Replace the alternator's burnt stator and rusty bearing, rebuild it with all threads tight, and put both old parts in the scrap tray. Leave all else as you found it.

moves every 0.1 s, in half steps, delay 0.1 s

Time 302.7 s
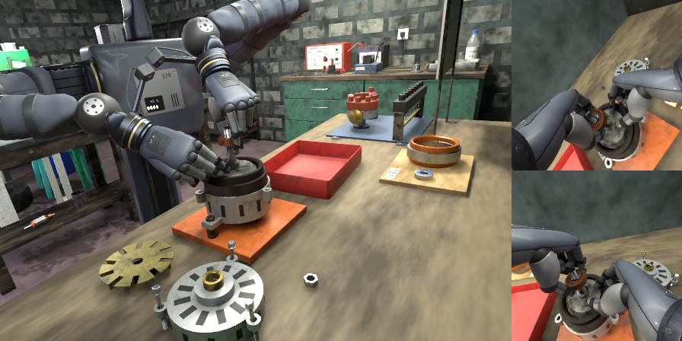C522 R478551389559566546562499421008t515531625i515563626m506544574r490540566l479539560e355513372 L485544394500600500446500584009t514472623i517440624m507456564r490459557l479459552e525478474

Lt502487497r500499499
Rt489493499 Lt502485496i501511496r500498499
Ri500499500 Lt503486496
L501484497498496501500t503485496
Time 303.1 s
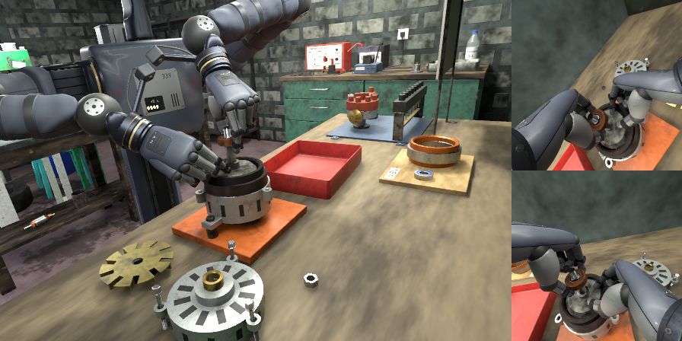C522 R478551389559566546562499421008t515530624i515563626m506544574r490540566l479539560e355513372 L485543394500600500445500584011t513473624i516439624m507455563r490457556l478458551e525478474

L502484499498488501500t504480494i503516494
L502482499500480500500t504473491i504522491
Rt489495501 L501482497500476500500t505472490i504523490e477480489
Rt490496501 L499482498498476501500t505473491i503521491
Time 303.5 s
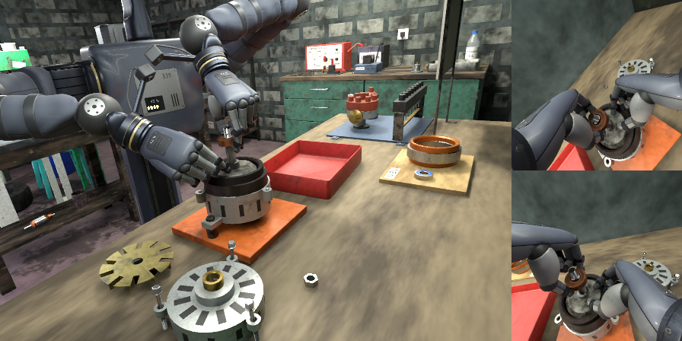C522 R478551389559566546562499421009t515529624i516562626m506544574r490540566l479539560e355514372 L485543394500600500439500579010t513473624i516441624m507455563r490457556l478458551e523477473

L499482498498476501500t506475492i503519492
Ri500501500 L501482497500476500500t507478492i503517493
L501482497499476498500t507482495i502513496
L499480496497478499500t507486497i500509497
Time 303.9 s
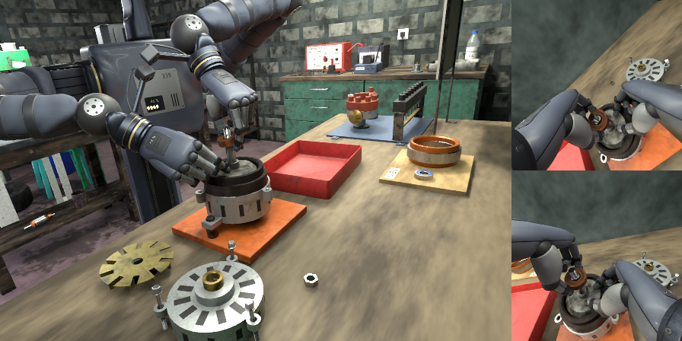C522 R478551389559566546562499421008t516531625i516562626m506544574r490540566l479539560e355513372 L485543394500600500426500568009t510472623i518441624m507455563r490457556l478458551e519475470

Rt490495500 Lt507487497i500508497
Lt507490498i500506498
L499486496500498500500t507494499i500503499
hold
